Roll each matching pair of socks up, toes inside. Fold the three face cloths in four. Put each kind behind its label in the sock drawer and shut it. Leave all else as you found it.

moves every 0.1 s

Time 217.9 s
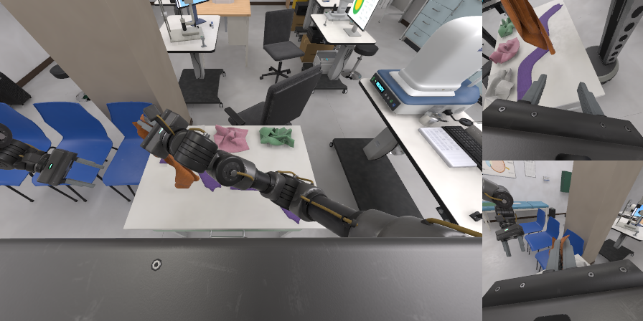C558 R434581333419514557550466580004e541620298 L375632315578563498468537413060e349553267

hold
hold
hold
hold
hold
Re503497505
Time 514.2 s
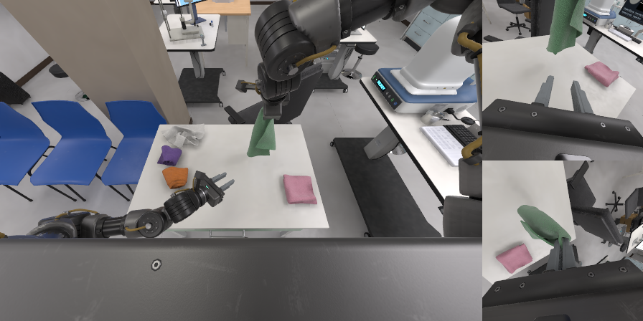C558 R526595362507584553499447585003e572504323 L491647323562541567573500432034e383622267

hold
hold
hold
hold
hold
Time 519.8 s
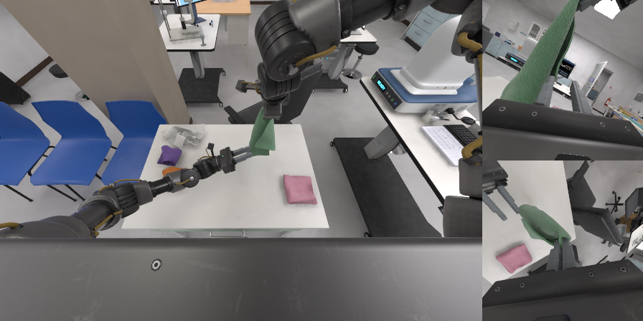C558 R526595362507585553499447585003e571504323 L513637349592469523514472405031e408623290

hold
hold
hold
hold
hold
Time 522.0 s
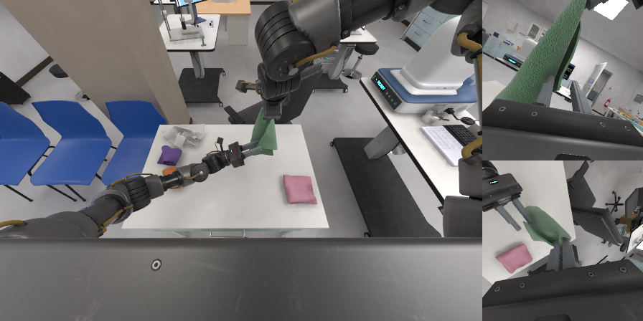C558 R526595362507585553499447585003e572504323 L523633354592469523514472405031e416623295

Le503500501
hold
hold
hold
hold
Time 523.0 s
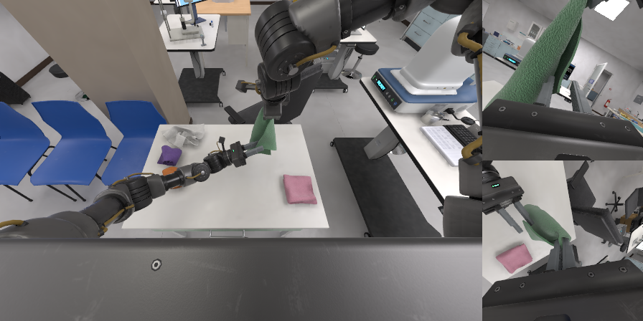C558 R526595362507585553499447585003e572504323 L524633354592469523514471405031e417623295

hold
hold
hold
hold
hold
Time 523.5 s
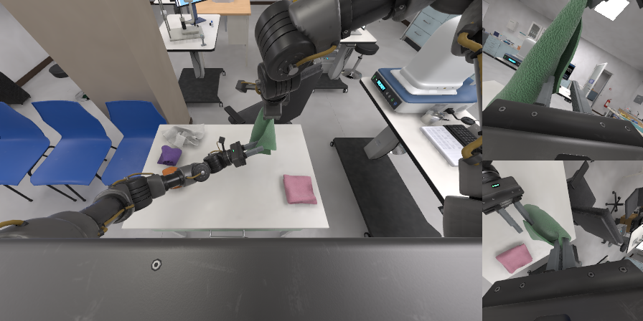C558 R526595362507585553499447585003e572504323 L524633354592469523514471405031e417623295

hold
hold
hold
hold
hold
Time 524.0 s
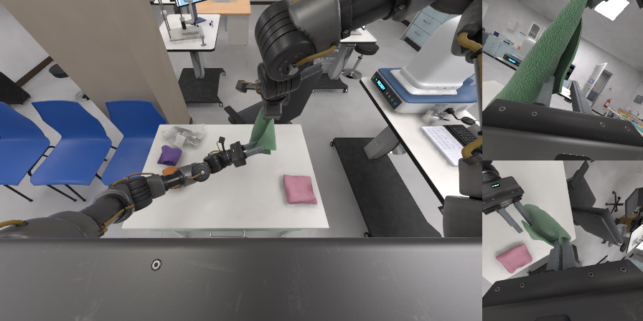C558 R526595362507585553499447585003e572504323 L524633354592469523514471405031e417623295

hold
hold
hold
L500500500500500500469
hold
hold
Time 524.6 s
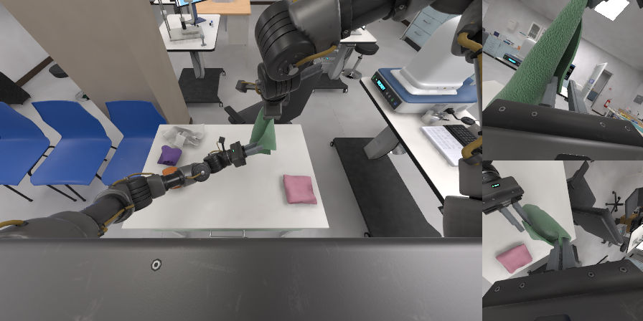C558 R526595362507585553499447585003e572504323 L524633354592469523514471405013e417623295

hold
hold
hold
hold
hold
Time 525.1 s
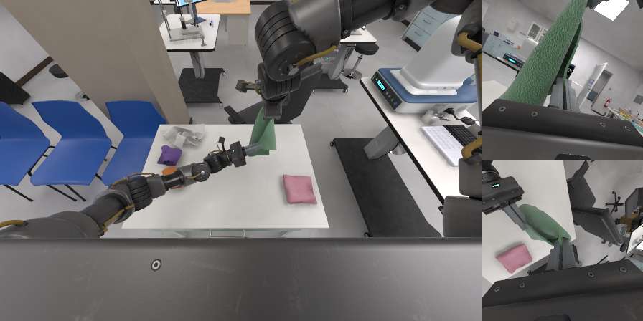C558 R526595362507585553499447585003e572504323 L524633354592469523514471405003e417623295

hold
hold
hold
hold
hold
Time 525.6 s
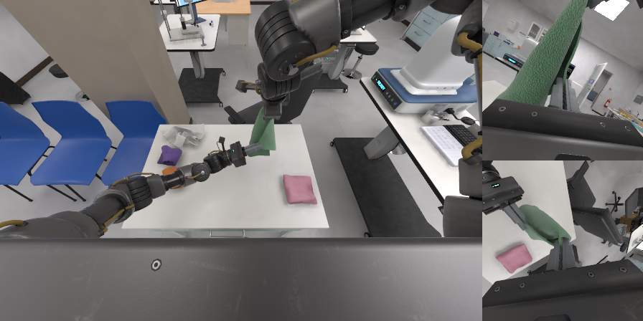C558 R526595362507585553499447585003e572504323 L524633354592469523514471405003e417623295

hold
hold
hold
hold
hold
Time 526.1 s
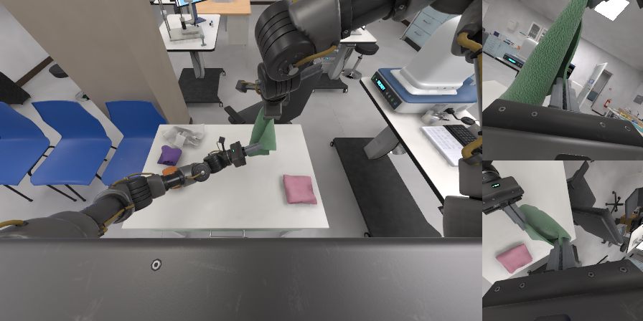C558 R526595362507585553499447585003e572504323 L524633354592469523514471405003e417623295

hold
hold
hold
hold
hold
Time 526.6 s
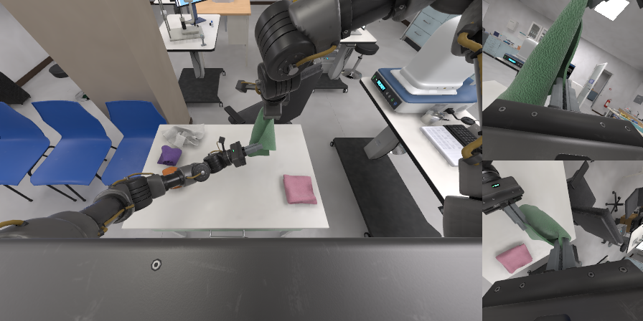C558 R526595362507585553499447585003e572504323 L524633354592469523514471405003e417623295

hold
hold
hold
hold
hold
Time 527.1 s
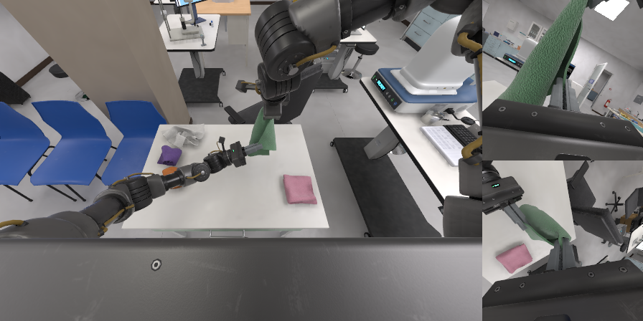C558 R526595362507585553499447585003e572504323 L524633354592469523514471405003e417623295

hold
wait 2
R501498499 L498498500501500503500
R503497498500499501500 L495496500502499507500
R506495498500498503500 L491493501503499511500
R508495497499497504500 L489492501504499514500
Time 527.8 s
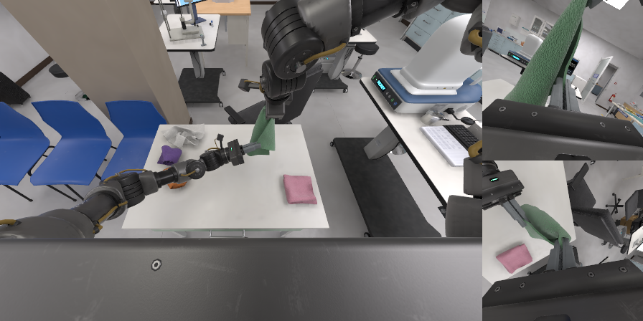C558 R528594362504585553499447585003e575504322 L522631355595478524518475405003e412619297

R509494497499497504500 L488490501504500516500
R509496497500496504500 L488490501504500517500
R508497497500497504500 L488490501504500516500
R507498496499497503500 L488489502505499516500e477468515
R507499496499497503500 L489489502505499516500
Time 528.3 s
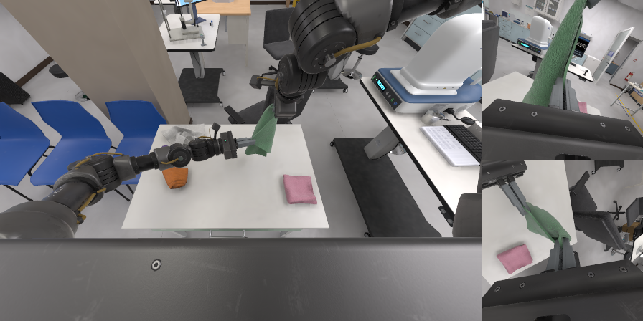C558 R531592361497585552498448585003e586504321 L516627355597501524524486404003e398606304

R507499496500497504500 L489488502504499517500
R507500496500497504500 L489489502504500516500
R507500496500497504500 L489488502504500516500
R506500496499496504500 L490487502504500516500
R505500496499496504500 L490487502504499517500
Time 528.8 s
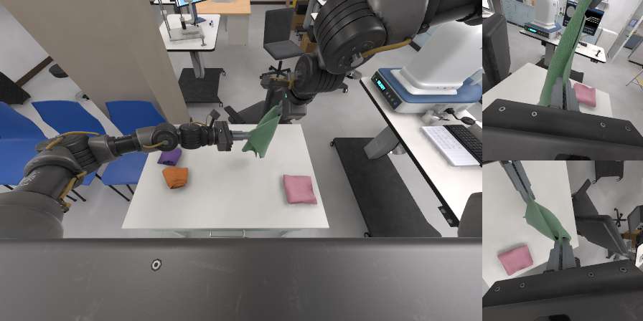C558 R535592359487585551496449586003e597506319 L510620356592528526527501404003e391590310

R505500496499497504500 L491487502504499517500
R505501496500497504500 L491487502504499517500
R505503496500497504500 L492487503504500516500
R505504496500497504500 L492487503504500516500
R504504497499497503500 L493487502504500517500e507461515
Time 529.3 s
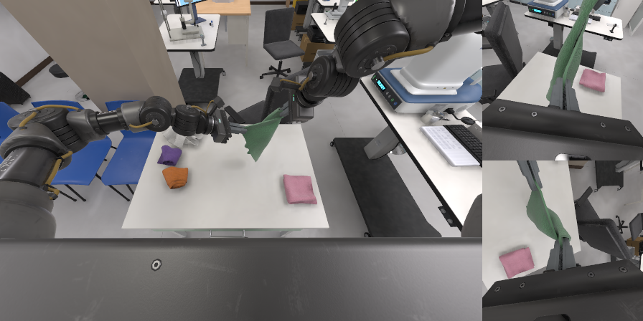C558 R537594357479584549496449586003e606510317 L506614357581551530526515405003e390574316

R503504497499497503500 L493487502504499517500e510460515
R502505496500497504500 L494487502505499517500e514459515
R502506495500497504500 L494488502504499517500
R502505496500497504500 L495486502504499517500
R502506496499497504500 L494486502504499517500
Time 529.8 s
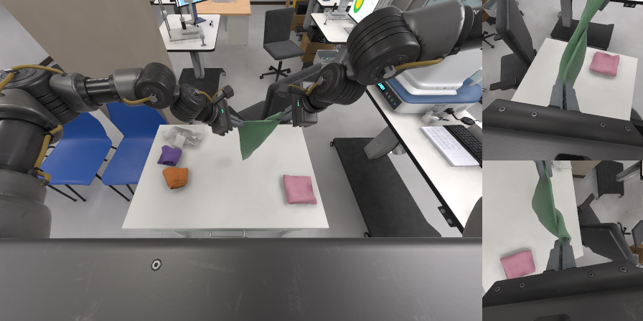C558 R538596355471583548495449586003e614515316 L503608358563569535521528406003e397555323

R501507496499497504500 L495487502504499516500
R500507496500496504500 L496487502504500517500
R500507497500496504500 L496487502504499517500
R500508497500497504500 L496486502504499517500
R499507497499497503500 L497487501504499517500
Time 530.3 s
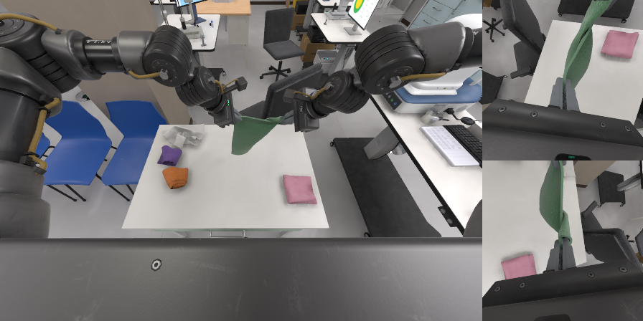C558 R538600354463581545494449586003e620522314 L501601359542581540513539409003e410537327

R498508496499497503500 L498487501505499517500
R497508497499497504500 L498487502505499516500
R497508497500497504500 L498487502504499516500e538468498
R497507497500498503500 L500488501503499514500e533470496
R498505497500498502500 L500491500503499511500e527474495
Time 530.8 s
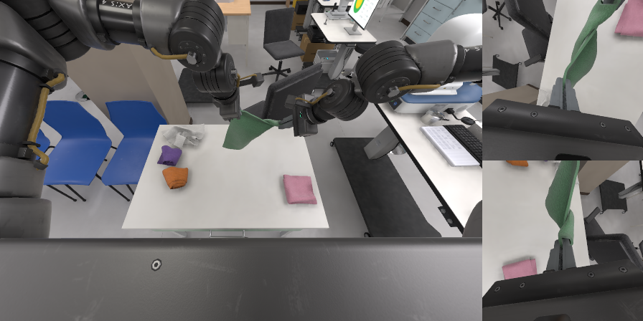C558 R536604352457580542493450586003e624528314 L501595360519587546503546411003e427521328

R499503498 L500495500e515485496
hold
hold
hold
hold
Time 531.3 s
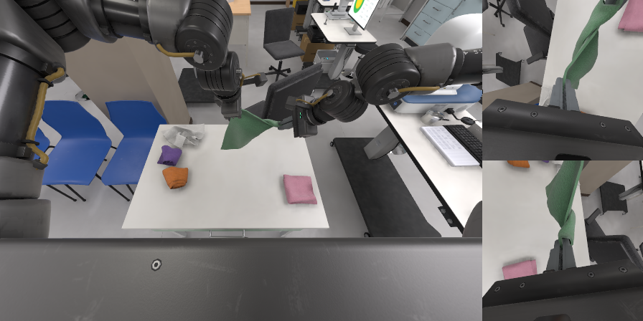C558 R536604352456579542492450586003e625529313 L501594360517587547502547412003e432518327

hold
hold
hold
hold
hold
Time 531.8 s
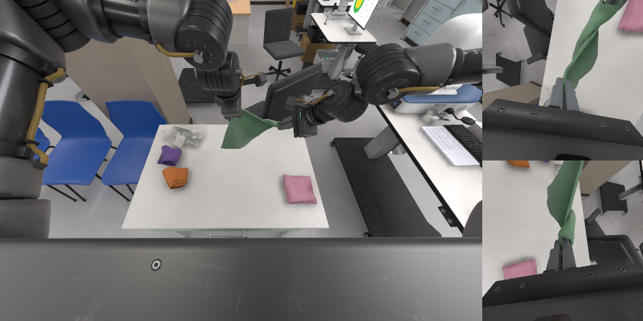C558 R536604352456579542492450586003e625529314 L501594360517587547502547412003e431518327

hold
hold
hold
hold
hold
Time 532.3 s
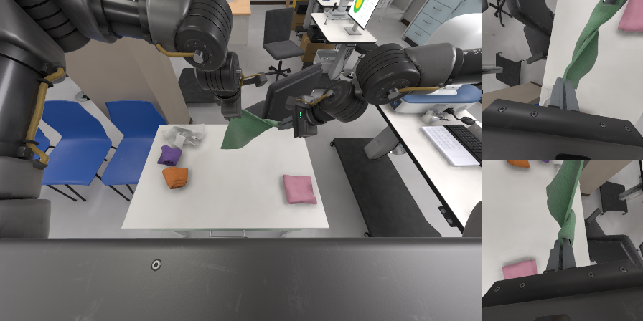C558 R536604352456579542492450586003e625529314 L501594360517587547502547412003e431518327

hold
hold
hold
hold
hold
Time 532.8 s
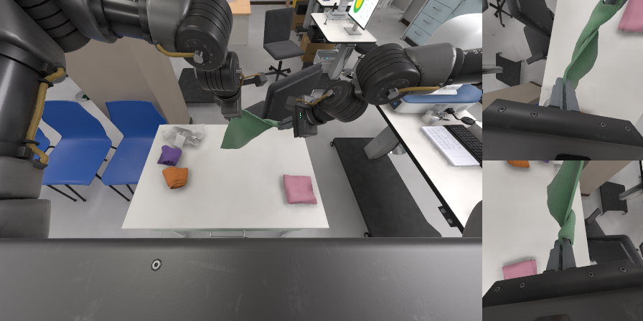C558 R536604352456579542492450586003e625529314 L501594360517587547502547412003e431518327

R500500500500500500512
hold
R500499500
hold
R501498499500500500514
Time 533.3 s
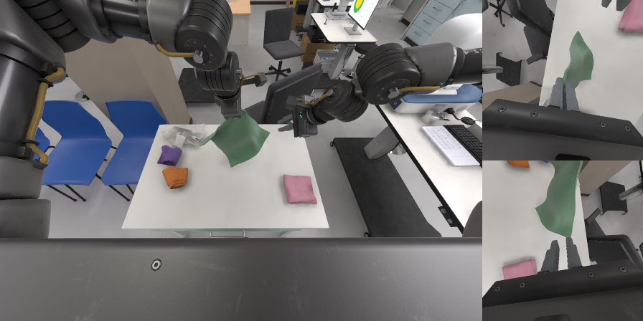C558 R536604352456579542492450586021e625529314 L501594360517587547502547412003e431518327

R506495498e505494494
R514490496500500500506
R525486494
R533485491499501501500
R534491489498502505500
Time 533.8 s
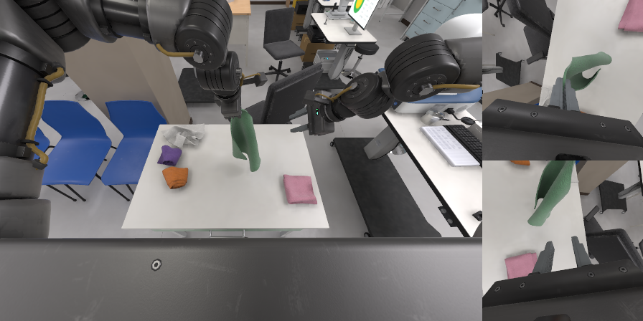C558 R545599350456579542493450586034e634527305 L501594360517587547502547412003e431517327

R530500489497504508500
R528509488497505510500
R526514487497506511500
R525521484496506511500
R523525483496505510500e524526463
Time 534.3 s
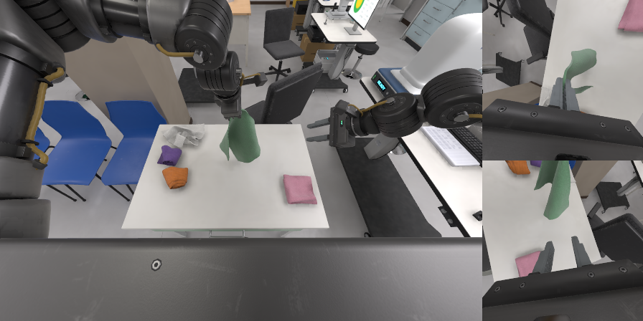C558 R560605343446573542510456589034e650539287 L501594360517587547502547412003e431517327

R519525486497504508500
R513520490499503506500
R506511495499502504500
hold
R499500500500500500500
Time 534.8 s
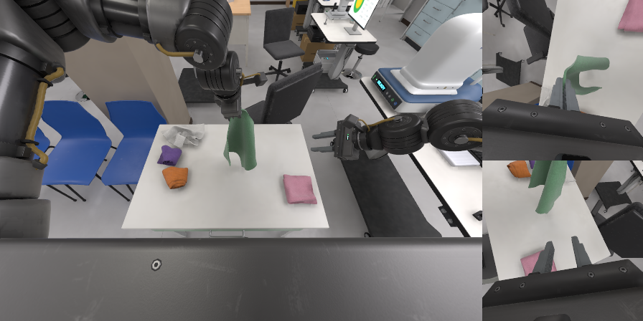C558 R565612339442570542517459590034e656546278 L501594360517587547502547412003e431517327

L499500500
hold
hold
hold
R500500500
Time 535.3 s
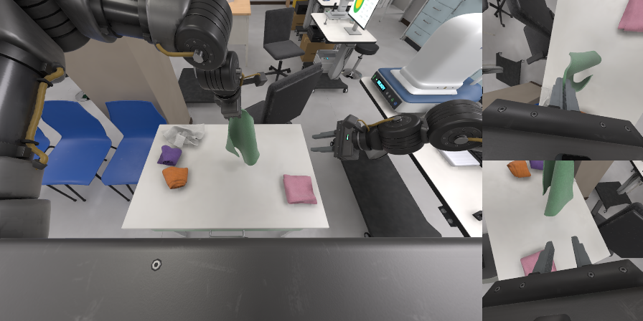C558 R565612339442570542516459590034e656546278 L501594360517587547502547412003e431517327

hold
hold
hold
hold
hold
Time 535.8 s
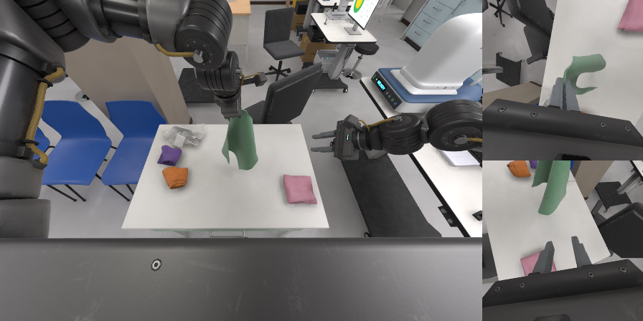C558 R565612339442570542516459590034e656546278 L501594360517587547502547412003e431517327

hold
hold
hold
hold
hold
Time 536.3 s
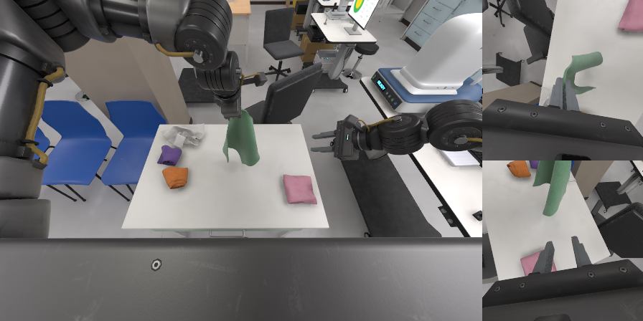C558 R565612339442570542516459590034e656546278 L501594360517587547502547412003e431517327

hold
hold
hold
hold
hold
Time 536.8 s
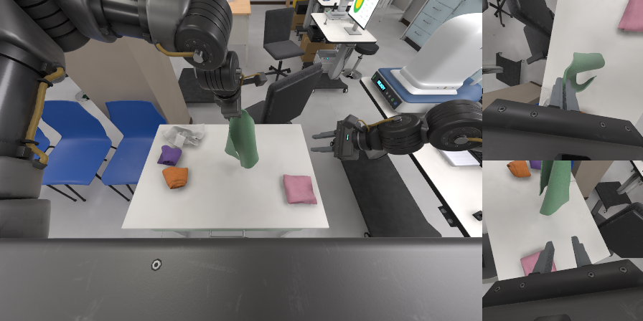C558 R565612339442570542516459590034e656546278 L501594360517587547502547412003e431517327

hold
hold
hold
hold
hold
